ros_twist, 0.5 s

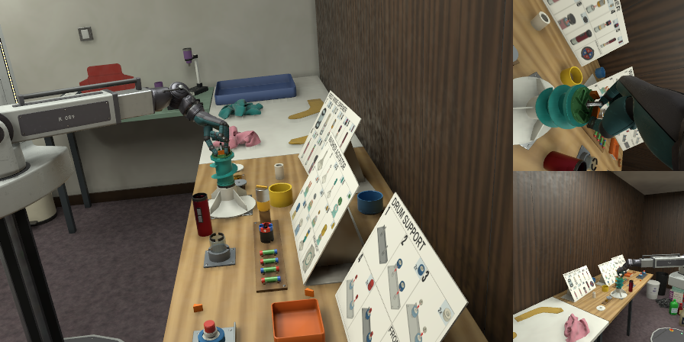R 526 440 976, 22 -42 -88, 91 41 3, 2, tips 14 33 122, 15 66 123, 7 33 74, -8 29 67, -18 30 59. Base. Camera 1253 -1065 1555, -35 86 -37, 94 33 -10

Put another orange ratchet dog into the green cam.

twist: {linear: {x: 0.000, y: 0.000, z: 0.000}, angular: {x: 0.00, y: 0.00, z: 0.00}}
gripper: {position: 0.008}
thumb: {thumb_x: 0.001, thumb_y: -0.015, thumb_z: 0.000}
index: {index_x: 0.000, index_y: 0.014, index_z: 0.000}
middle: {middle_x: 0.000, middle_y: 0.000, middle_z: 0.000}
ring: {ring_x: 0.002, ring_y: 0.000, ring_z: 0.004}
little: {little_x: -0.002, little_y: 0.000, little_z: 0.000}
cmd_vel: {linear: {x: 0.000, y: 0.000}, angular: {z: 0.000}}
